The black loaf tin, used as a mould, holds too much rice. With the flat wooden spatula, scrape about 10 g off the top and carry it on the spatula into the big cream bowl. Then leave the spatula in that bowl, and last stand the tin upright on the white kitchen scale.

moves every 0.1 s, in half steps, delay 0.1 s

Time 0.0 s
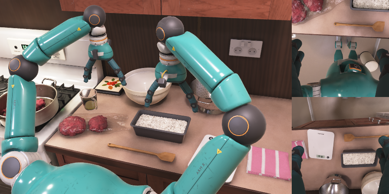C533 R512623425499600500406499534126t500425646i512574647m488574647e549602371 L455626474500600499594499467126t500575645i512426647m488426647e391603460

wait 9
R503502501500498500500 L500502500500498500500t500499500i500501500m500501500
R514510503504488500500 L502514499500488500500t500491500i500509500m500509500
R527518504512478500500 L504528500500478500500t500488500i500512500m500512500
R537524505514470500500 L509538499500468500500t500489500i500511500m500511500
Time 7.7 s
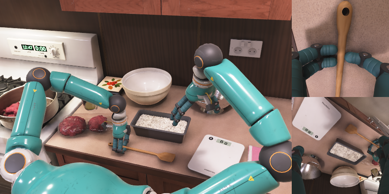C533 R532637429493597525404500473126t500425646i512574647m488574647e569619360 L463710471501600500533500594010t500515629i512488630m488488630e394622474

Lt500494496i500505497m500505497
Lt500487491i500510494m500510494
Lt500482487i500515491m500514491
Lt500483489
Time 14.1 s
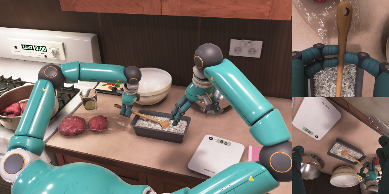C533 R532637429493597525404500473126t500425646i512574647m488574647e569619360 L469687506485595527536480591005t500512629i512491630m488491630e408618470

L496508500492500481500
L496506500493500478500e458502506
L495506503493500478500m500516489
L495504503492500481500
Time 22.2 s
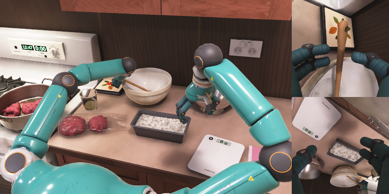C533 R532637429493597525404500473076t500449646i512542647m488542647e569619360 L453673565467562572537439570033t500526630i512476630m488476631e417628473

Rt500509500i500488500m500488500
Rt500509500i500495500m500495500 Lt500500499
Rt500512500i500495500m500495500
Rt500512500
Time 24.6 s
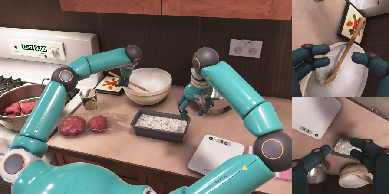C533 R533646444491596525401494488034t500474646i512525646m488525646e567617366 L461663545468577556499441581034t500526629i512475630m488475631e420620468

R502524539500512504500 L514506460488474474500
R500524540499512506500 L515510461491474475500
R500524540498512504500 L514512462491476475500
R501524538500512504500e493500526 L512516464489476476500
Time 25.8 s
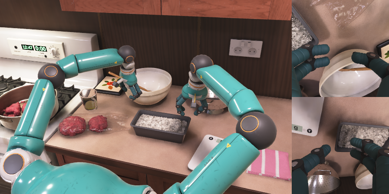C533 R533662468489596526402485514034t500474646i512525646m488525646e561616382 L470673520496597524431480569034t500526629i512475630m488475631e407617470

R500532533500510504500 L512520464490476473500
R502534532499510503500 L512520464490476473500
R501534531499510503500 L512520464489476476500
R500534529500508504500 L512520464489474476500
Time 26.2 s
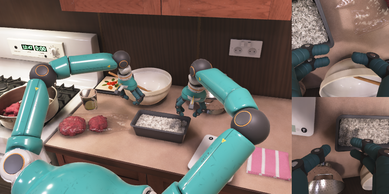C533 R533669475488596527404482521034t500474646i512525646m488525646e559617387 L474677512511598518417499556034t500526629i512475630m488475631e399617471

R500534526502508503500e501518523 L512520466489476476500
R501532523501508502500e507526522 L509516470491480479500
R502524518501506502500e508524519 L506512480495486484500
R501510509e505512508 L503504491
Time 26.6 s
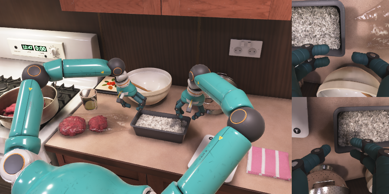C533 R533677481488595528406480527034t500474646i512525646m488525646e558620393 L476682505524596514410517540034t500526629i512475630m488475631e392617471

hold
R499500498500500500500
hold
hold
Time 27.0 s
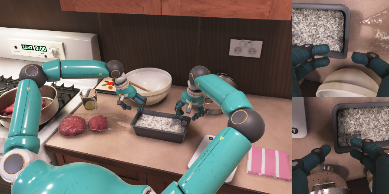C533 R534678482488595528406480528034t500474646i512525646m488525646e559622394 L477682503527595514409520537034t500526629i512475630m488475631e391617471

hold
hold
hold
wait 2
R501512502t500503500i500498500m500498500 L498514501t500497500i500502500m500502500
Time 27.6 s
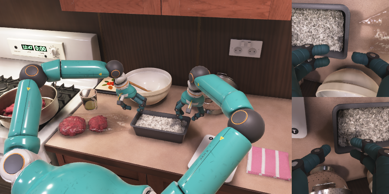C533 R534678482488595528406480528034t500474646i512525646m488525646e559622394 L477682503527595514409520537034t500526629i512475630m488475631e391617471

R499526503t500504499 L498528501498500501500
R499538503t500513496i500491498m500491498 L499538503t500492498i500506498m500506498
R499542503t500504499i500498500m500498500 L499542503t500499500i500502500m500502500
R498542501t500509497i500492498m500492498e505516508 L500540500t500494498i500506498m500506498
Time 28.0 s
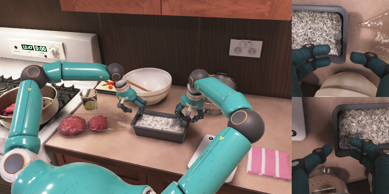C533 R533683483488595528406480528026t500479644i512522646m488522646e559623394 L477687504527595513409520537028t500523629i512478630m488478630e391619472

R497536499t500494502i500502501m500502501e507518507 L502538499t500502501i500499501m500499501
R497532499 L502532499t500502501i500498501e507506503
R498526501 L502524499
L502514499
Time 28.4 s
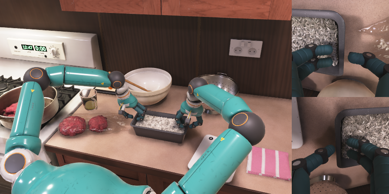C533 R533690483488595528406480528020t500482644i512519646m488519646e561626395 L477695504527595513409520537023t500520628i512480630m488480630e392622474

R500504500 L500506500
Ri500501500m500501500
hold
Rt500502500i500498500m500498500 Lt500497500i500502500m500502500
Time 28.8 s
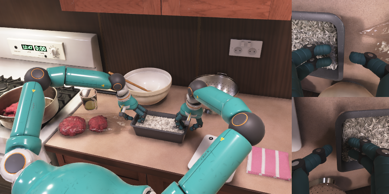C533 R533693483488595528406480528027t500477645i512521646m488521646e561626396 L477697504527595514409520537027t500523629i512478630m488479631e393622474

R500500500t500505500i500495500m500495500 Lt500494500i500505500m500505500
hold
Rt500504500i500495500m500495500 Li500505500m500505500
Rt500504500i500495500m500495500 Lt500498500i500505500m500505500
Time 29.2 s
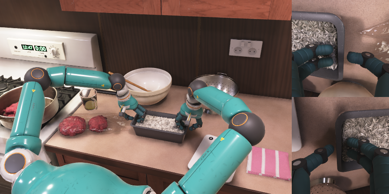C533 R533693483488595528406480528020t500481645i512518647m488518647e561626396 L477697504527595514409520537019t500518629i512482630m488482631e392622474

Rt500504500i500495500m500495500 Lt500498500i500505500m500505500
Rt500504500i500495500m500495500 Lt500497500i500505500m500505500
Rt500504500i500495500m500495500 Lt500497500i500505500m500505500
Rt500504500i500495500m500495500 Lt500496500i500505500m500505500
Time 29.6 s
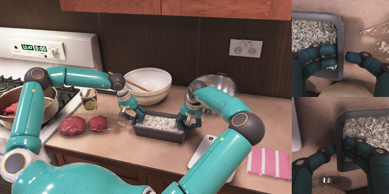C533 R533693483488595528406480528010t500486645i512513647m488513647e561626396 L477697504527595514409520537011t500516629i512487630m488488631e392622474

Rt500505500i500495500m500495500 Lt500496500i500499500m500501500
Rt500499500i500499500m500495500 Lt500496500i500499500m500499500
Rt500510496i500491497m500492497 Lt500499499i500503499m500503499
Rt500523488i500481491m500482491 Lt500492494i500510495m500509495
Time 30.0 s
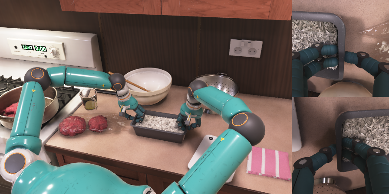C533 R533693483488595528406480528005t500488646i512510647m488509647e561626396 L477697503527595514409520537006t500512630i512488631m488490631e393622474

Rt500533479i500474485m500475485 Lt500486489i500516491m500515491
Lt500483487i500517490m500517490
Ri500475486 Lt500484488i500516491
R503496498499500498500 Lm500515492
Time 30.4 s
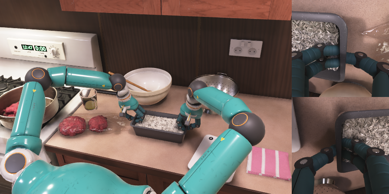C533 R533693483487595528406479528000t500491645i512508646m488507646e561626396 L478698503527595513409520537000t500508628i512492629m488493629e393622474

Lt500484488
Li500516491m500516491
hold
L494496502
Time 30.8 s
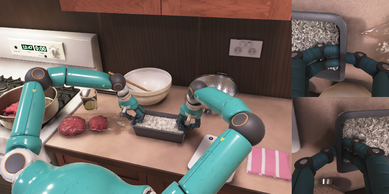C533 R533694483487595528406479528000t500491645i512508646m488507646e561627396 L478697503527595513409521537000t500508629i512493630m488493630e393622474

R503482501 L494484502
R503466498 L496470500
R509448492 L502448496t500483486i500517490m500517490
R519440481 L513438487
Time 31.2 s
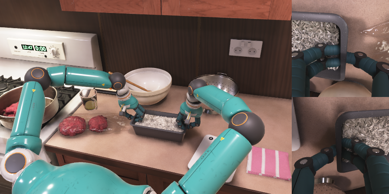C533 R532691483487595527406479528000t500491645i512508646m488507646e560626395 L477695503527595513409520537000t500508629i512493630m488494630e392621474

R540454462501504497500 L534452471501504502500
R558476443501508497500e539506439 L554474455501508502500
R570492431499508498500 L566490448501508502500
R573492429499508498500 L569492445502508499500
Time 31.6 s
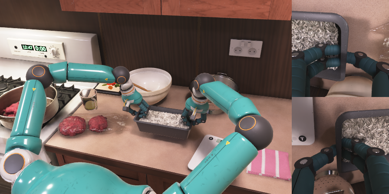C533 R537683478487595528407479530000t500491644i512508646m488507646e565625387 L483687499527596512410520538000t500509630i512493631m488494631e398618471

R569492427500508496500 L567494445500508500500
R568492428500508496500 L565492446501508502500
R569492429498506497500 L565492446503508501500
R570494428499506498500 L567494445502508499500
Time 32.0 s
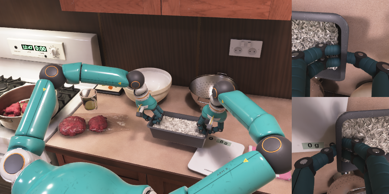C533 R553683461489595529409479535000t500491644i512508646m488507646e573629371 L500687486528596510412520544000t500509630i512493631m488494631e411617469

R570494428501508497500 L567494445500506500500
R569494429500508496500 L567492445501508502500
R569492429498508497500 L565492446503508501500
R569494429498508497500 L565494446503508501500
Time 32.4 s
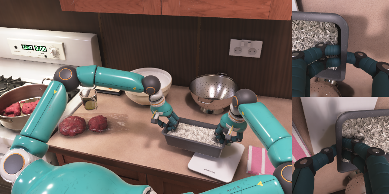C533 R565683448490595529411478539000t500491644i512508646m488507646e578637355 L513687475528595509414521547000t500509630i512493631m488494631e425618464

R564496433500508496500 L560498449501506502500
R556502440501506497500 L553502456501506502500
R539510461499504498500 L533510474
R521516481 L512518490
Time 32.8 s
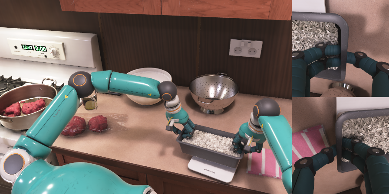C533 R579683433491595530413478544000t500491644i512508646m488507646e580647343 L529688463529596508417521552000t500509630i512493631m488494631e438621458

R508512495 L498512501
hold
L495494503
hold
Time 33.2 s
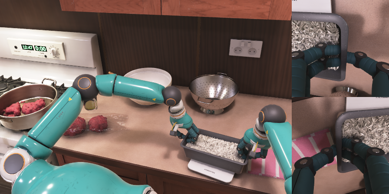C533 R581687431491595529413478545000t500491644i512508646m488507646e580649341 L531692461529595508418521553000t500509630i512493631m488494631e440623457

hold
R503494498500502496500e498494497
R504498495 L496494505503502501500
R506504494500502496500 L494494506
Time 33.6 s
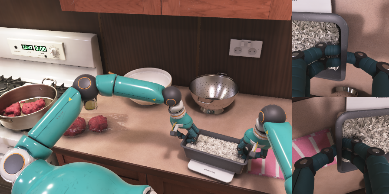C533 R581687431492595529413478545000t500491644i512508646m488507646e580648341 L531692461529595508418521553000t500509630i512493631m488494631e440623457

R507504496 L494498506
R505506497 L494502506t500481485i500517489m500517489
R505506497 L494504506
R499496498500500500500 L499500498500500500500
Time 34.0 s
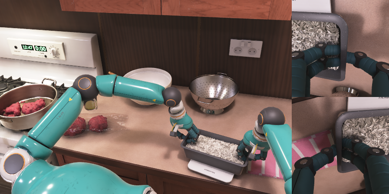C533 R581688431493595530413479545000t500491644i512508646m488507646e580649340 L531692461529595508418521553000t500509630i512493631m488494631e440623457

R498492501
hold
hold
hold
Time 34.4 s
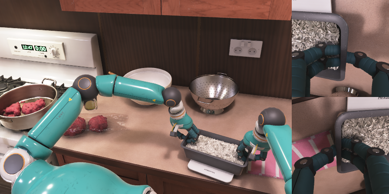C533 R581689431491595530414478545000t500491644i512507646m488507645e580649340 L531692461530595508418521553000t500508630i512493631m488494631e440623457

hold
hold
R500498500t500526484i500480490m500480490 Lt500484487i500514491m500514491
R500500500t500510493i500494496m500495496 Lt500497494i500502496m500501496
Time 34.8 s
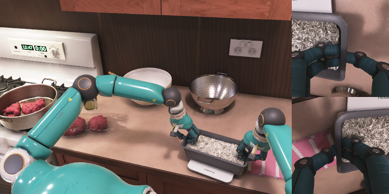C533 R581689431492595530414478545000t500491644i512507645m488506645e580649340 L531692461530595508418521553000t500508630i512493631m488494631e440623457

Rt500490500i500512501m500512501 Lt500511499i500487499m500486499
Rt500483501i500518501m500518501 Lt500518501i500483500
Rt500482502i500519502m500519502 Lt500519503i500481501m500481501
R499496498t500488501i500511501m500511501 L500494500t500512502i500489501m500489501
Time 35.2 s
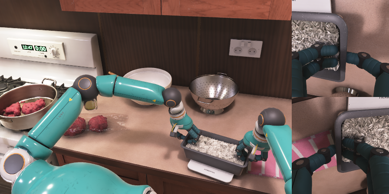C533 R581689431492595530413479545014t500484644i512515646m488515646e580649340 L531693461529595508418521553015t500517629i512485630m488486629e441623457

R502484499t500496500i500504500 L500484500t500504501i500496501
R502468499t500501500 L498466501t500499499
R501448497i500499500 L497446502
R502432496t500501500 L495432503
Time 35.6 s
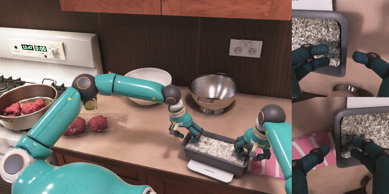C533 R581685431493595530413479545036t500473645i512526647m488525647e580648341 L531689461529595508418521553036t500528631i512475631m488475630e440622456

R503422498 L494422502
R503420498 L496422500
R503436498 L497438502
R503456498 L497458502
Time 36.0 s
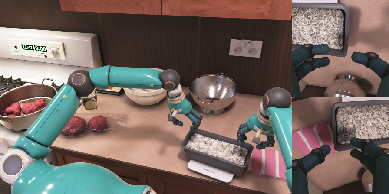C533 R582669430492595530413479545034t500474645i512525647m488526647e580644345 L530673461530595508418521553034t500526630i512475631m488475630e438616454

R502478499 L498478501
hold
hold
hold
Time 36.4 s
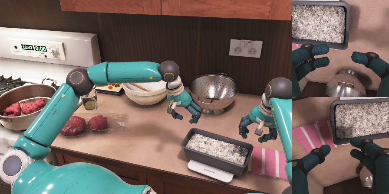C533 R582663430492595530413479545034t500474645i512525647m488526647e579642347 L529667462529595508418521553034t500526630i512475631m488475630e438615453

hold
hold
hold
hold
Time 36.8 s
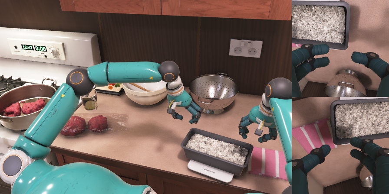C533 R582663430493595530413479545034t500474645i512525647m488526647e579642347 L530667462529595508418521553034t500526630i512475631m488475630e438615453

hold
hold
hold
hold
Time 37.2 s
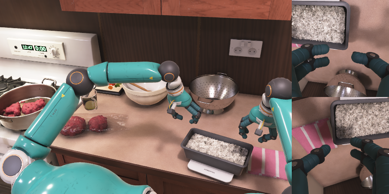C533 R582663430493595530413479545034t500474645i512525647m488526647e579642347 L530667462529595508418521553034t500526630i512475631m488475630e438615453

done
